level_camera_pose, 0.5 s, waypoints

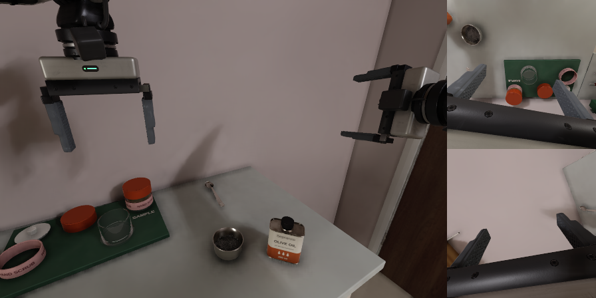R 285 87 447, -36 21 91, -17 94 -29, 110. L -181 113 312, 0 100 0, -96 0 -28, 110. Base. Camera 426, 0 38 92, 100 0 0
R571522362464521591483594471110 L455528328500600500404500472110 B500500500

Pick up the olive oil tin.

R568529361448500585526595516110
